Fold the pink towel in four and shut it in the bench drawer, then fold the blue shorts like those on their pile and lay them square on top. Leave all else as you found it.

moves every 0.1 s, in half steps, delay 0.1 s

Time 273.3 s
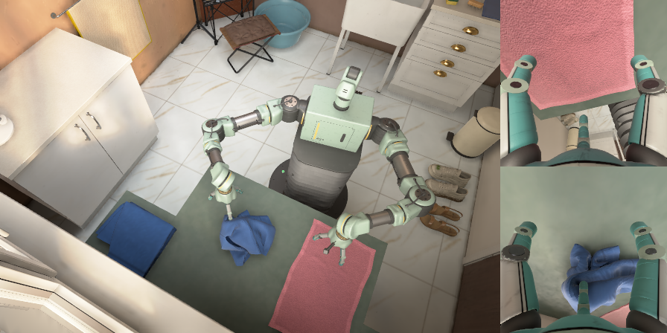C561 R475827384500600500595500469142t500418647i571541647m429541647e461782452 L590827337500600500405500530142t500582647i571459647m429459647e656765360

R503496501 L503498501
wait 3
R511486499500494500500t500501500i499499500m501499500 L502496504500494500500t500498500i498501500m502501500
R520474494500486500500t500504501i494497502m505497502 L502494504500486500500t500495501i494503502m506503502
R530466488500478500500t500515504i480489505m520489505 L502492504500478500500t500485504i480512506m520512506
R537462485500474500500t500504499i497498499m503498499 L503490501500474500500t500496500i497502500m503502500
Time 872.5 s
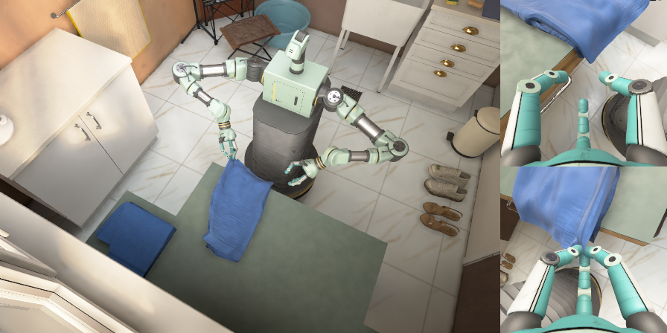C561 R478842454520572433428557540000t500491648i505505648m495505649e417782541 L552841422424563485452461579055t500535647i531482647m469482647e667799438

R485512507493496488500
R485518504493496488500
R488520502492498491500
R493524498
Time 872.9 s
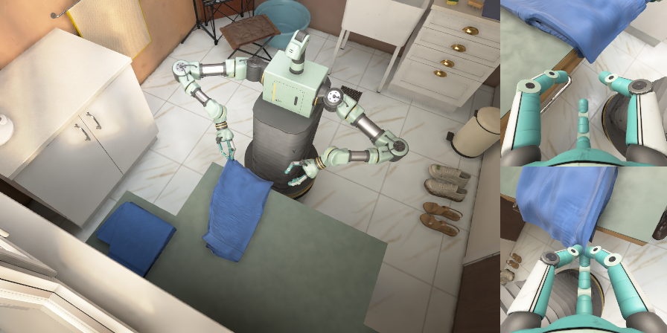C561 R476844455525568431431562537000t500491648i505505648m495505649e417785547 L552841422424563485452461579055t500535647i531482647m469482647e667799438

R496524495497500497500
R498526494
R498522494t500532478i466478466m536476463
R499516496t500523484i475483476m527482474
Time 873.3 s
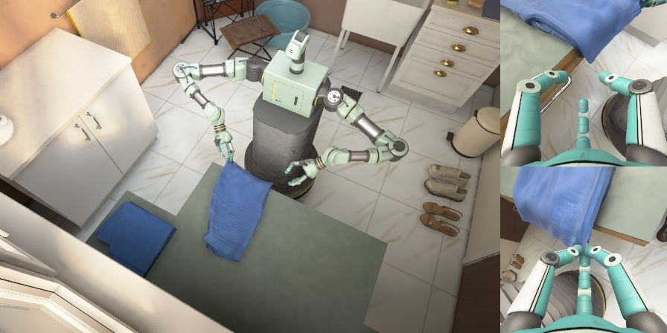C561 R475848454527566430432565535000t500491648i505505648m495505649e416789548 L552841422424563485452461579055t500535647i531482647m469482647e667799438

Rt500505494i495495492m507494491
Rt500492498i510504498m491503497
Rt500490500i512505500m488504499
Rt500489501i513506501m487505500
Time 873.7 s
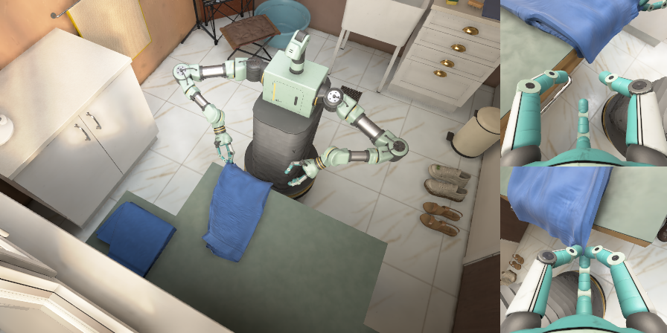C561 R474850453527566430432565535006t500487645i508506645m492506645e416790547 L552841422424563485452461579055t500535647i531482647m469482647e667799438

Rt500495501i507503501m493503501
Rt500499500i502501500
Rt500501500m500500501
Rt500501500m501500500
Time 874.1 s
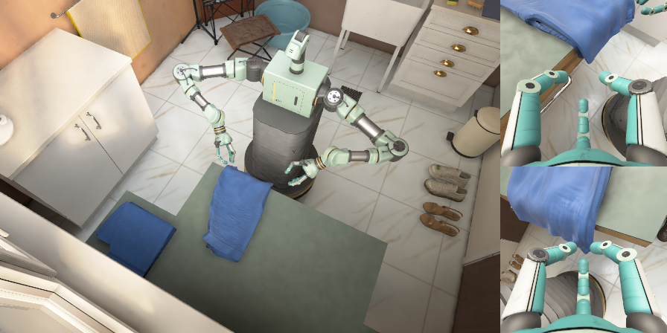C561 R474850453527566430432565535024t500480647i517510646m483510646e416790547 L552841422424563485452461579055t500535647i531482647m469482647e667799438

Rt500501500m501500500
hold
hold
hold
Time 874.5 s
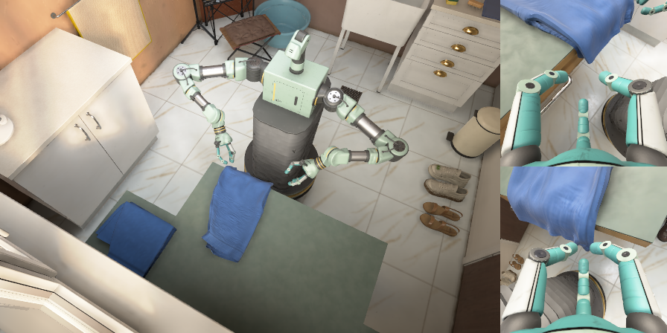C561 R474850453527566430432565535023t500481647i517510646m483510647e416790547 L552841422424563485452461579055t500535647i531482647m469482647e667799438

hold
hold
hold
hold
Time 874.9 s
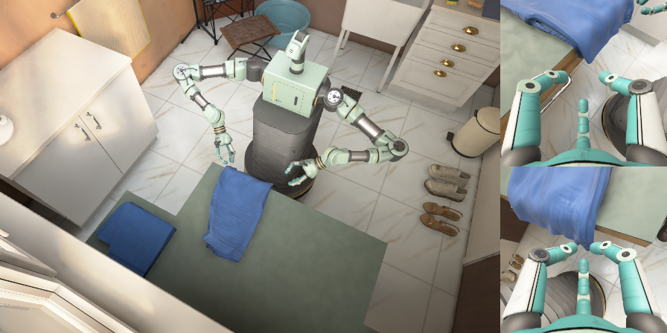C561 R474850453527566430432565535023t500481647i517510646m483510647e416790547 L552841422424563485452461579055t500535647i531482647m469482647e667799438

hold
hold
hold
hold
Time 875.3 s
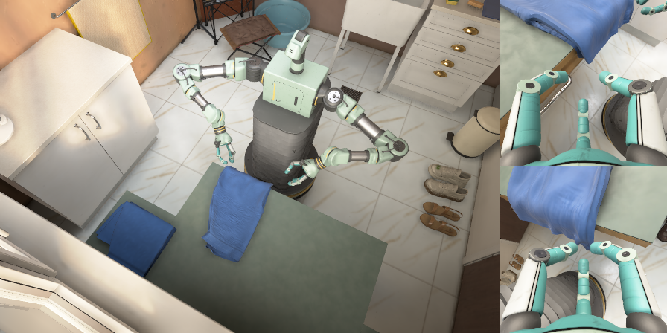C561 R474850453527566430432565535023t500481647i517510646m483510647e416790547 L552841422424563485452461579055t500535647i531482647m469482647e667799438

hold
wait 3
R500498503t500499500m499500500 Lm500501500
R498496507497496503500 L498500501497502503500t500501500i501499500m499500500
R496494511495492507500t500498500i502501500m498501500 L497500503494504502500
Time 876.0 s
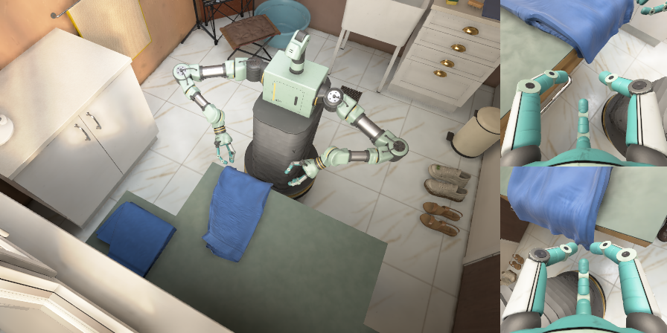C561 R474850453527566430432565535023t500481647i517510646m483510647e416790547 L552841422424563485452461579055t500535647i531482647m469482647e667799438

R494494518492486509500t500498500 L496502501493506504500
R492494519489484512500t500497500i503502500m497502500e499490524 L494502502490508503500t500501500
R491494523487482513500 L493504501488510504500
R491492523486482514500t500496500i503502500m497502500 L491504502487510506500m499499499
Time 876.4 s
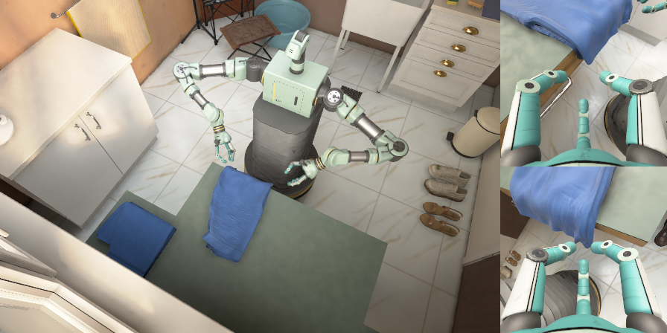C561 R473849456529565429427563527029t500478647i519511646m481511647e416789551 L551841422422561485455464582057t500536647i532482647m469482647e667800438

R489492524486482514500 L491504502487512506500
R491492523487480516500t500496500i504502500m497502500e503502536 L491506502485512504500t500501500i501499500
R491494520485478517500 L491506502485514504500
R494494518484476518500t500497500i504502500m496502500 L491506502484514505500m499500500
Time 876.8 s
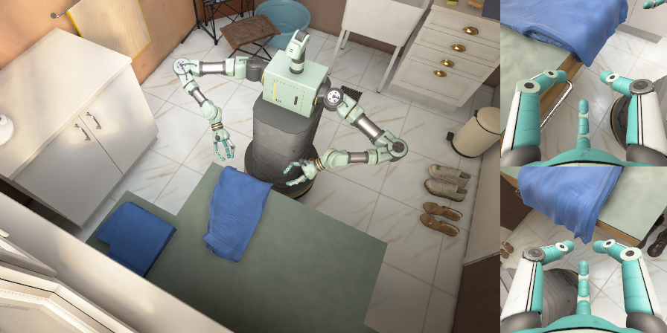C561 R472848459531562428420558515036t500473647i523513646m478513647e416789558 L550842422420558485462469587059t500537647i532481647m468481646e666801438

R494496512481476518500 L488506502484514505500
R498496507481476518500t500497500i503501500m497502500e503508516 L488506502482514507500t500501499i501500499
R498498504480478519500 L488506502482514507500m499499500
R500500503479478522500t500497500i502501500m498501500 L488508502482514507500t500501500
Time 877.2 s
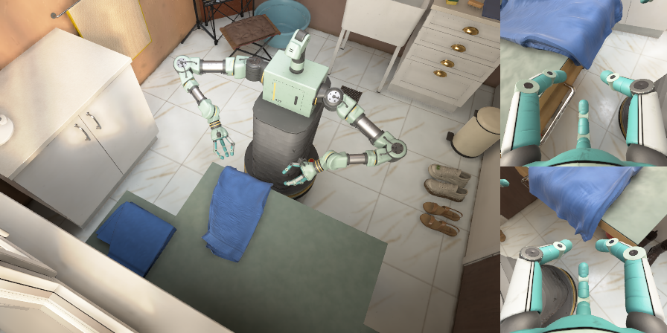C561 R471848461535558426414551500043t500471647i526515646m475515647e416789560 L548843422417555487469475592060t500538647i533481647m467481646e666802438

R501500502478478523500 L490506500482516507500t500501500
R501500502478478523500t500497500i502502500m498501500e502520512 L488508502481516505500t500501500i501499500
R501500502476478522500t500498500m498501500 L488508502481516505500m499500500
R501500502476478522500t500498500i502502500m497502500 L488508502481516505500t500501500i501499500m499499500
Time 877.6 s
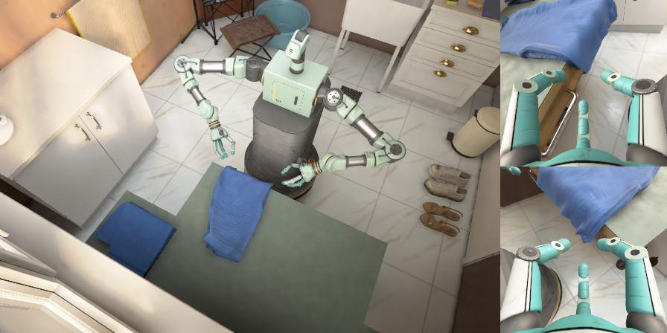C561 R471848461537554424409539484048t500468647i528516646m473516647e417791563 L546845422414550489478484596062t500539647i533481646m467481646e665803437

R501500502475478523500e502516509 L488506502482516507500
R503500500475478523500t500498500i502501500m498502500 L488506502481516508500t500501500i501499500m499499500
R503502500475478523500t500498500i502501500e502518506 L487506500481516508500
R502502499475478523500t500497500i503501500m498501500 L488508502479516506500t500501500i501500500m499500500
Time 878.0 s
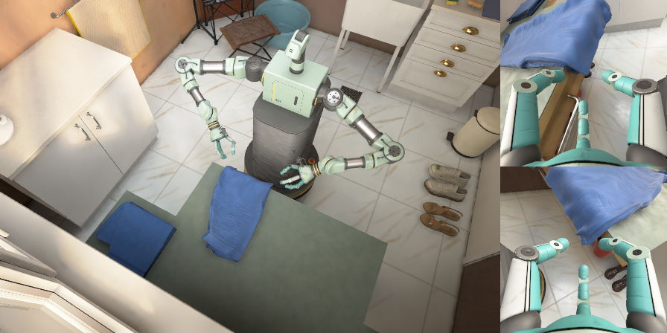C561 R471848461540548422408522466054t500465647i530518646m470518647e417795565 L544846422411546492488495599064t500540646i534480646m466480646e664804436

R502504499478478523500 L488508502482516507500
R502504496478478523500t500497500i502501500m497501500 L488508502482516507500t500501500i501500500m499500500
R505504496479478522500m498501500 L488508502482516507500
R503504495478478521500t500498500i502501500m498501500 L488506502482516507500t500501500i501499500m499499500
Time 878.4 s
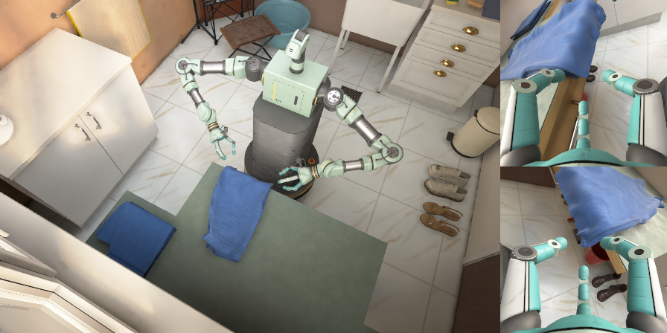C561 R471849460544544421411507455058t500463647i532519646m468519647e417796565 L542848422410542495496503600065t500541646i535480646m465480646e662804435

R505504496478480521500 L488506502484514505500
R503504495478480521500t500498500i502501500m498501500 L488506502484514505500t500501500i501499500
R505506496480482519500 L488506502484514505500
R505506493481482518500t500498500i502501500m498501500e496498480 L490506500484514505500
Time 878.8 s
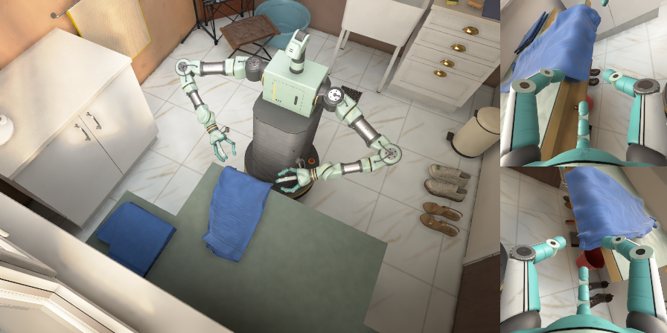C561 R472850459548539422418489444063t500460647i534520646m466520647e417797563 L539849422408538499505514599067t500542646i536479646m464479646e658799430

R505508493483482517500 L492504499485512504500
R504506492483484517500t500498500i502501500m498501500 L493506501487512503500t500501500i501500500m499499500
R504504492484484515500 L494504502487510503500
R506504495486486514500i502501500 L494504502488510504500
